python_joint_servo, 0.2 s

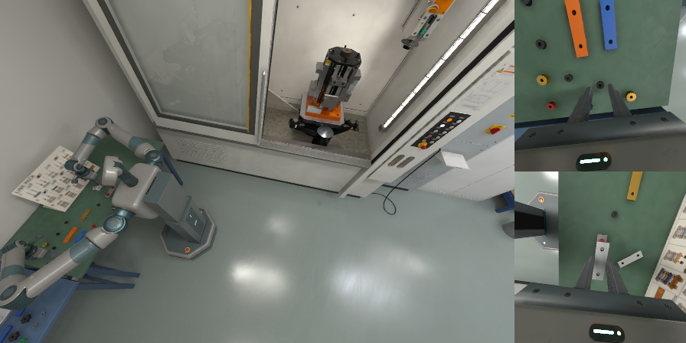R joints 105 24 -99 115 -79 82 0, 502 -47 137, 0 0 -100, 100 -1 0, 27. L joints 111 66 -123 105 -85 74 -55, 550 459 46, 0 0 -100, -100 1 0, 39. Torso joints 685. Base. Camera -731 395 1460, 5 -52 -85, -98 -18 5
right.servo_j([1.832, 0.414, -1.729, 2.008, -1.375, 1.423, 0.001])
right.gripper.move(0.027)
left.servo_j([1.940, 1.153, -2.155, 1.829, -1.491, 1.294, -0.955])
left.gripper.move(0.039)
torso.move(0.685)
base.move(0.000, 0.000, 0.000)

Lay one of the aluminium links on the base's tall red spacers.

right.servo_j([1.787, 0.412, -1.759, 2.016, -1.432, 1.395, 0.014])
right.gripper.move(0.015)
